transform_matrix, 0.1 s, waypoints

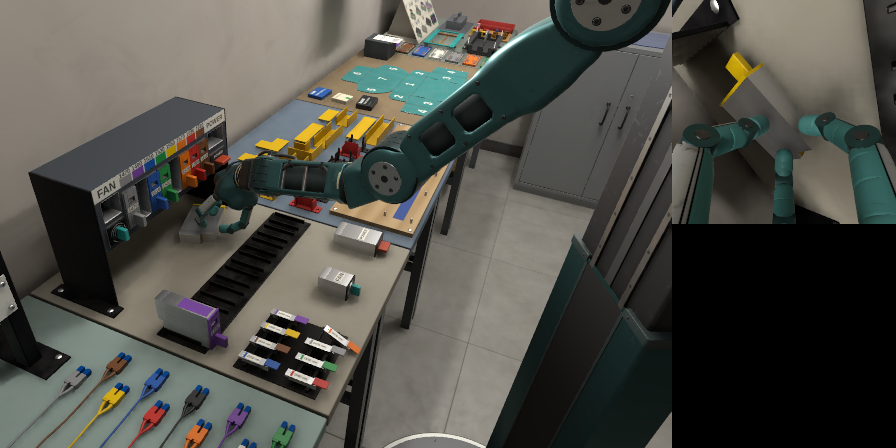R 573 -358 39, 50 -18 -85, -13 95 -28, 33, tips 0 -25 153, 21 12 153, -22 13 153. Base. Camera 395 551 684, -8 -81 -58, -100 4 7
matrix: -0.858 -0.133 0.497 0.573 -0.252 0.950 -0.182 -0.358 -0.448 -0.281 -0.849 0.039; gripper: 0.033; thumb: 0.000 -0.025 0.153; index: 0.021 0.012 0.153; middle: -0.022 0.013 0.153
base: 0.000 0.000 0.000

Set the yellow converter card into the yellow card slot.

matrix: -0.852 -0.129 0.508 0.573 -0.238 0.959 -0.155 -0.358 -0.467 -0.252 -0.847 0.027; index: 0.022 0.013 0.153; middle: -0.022 0.012 0.153
base: 0.001 0.000 -0.001
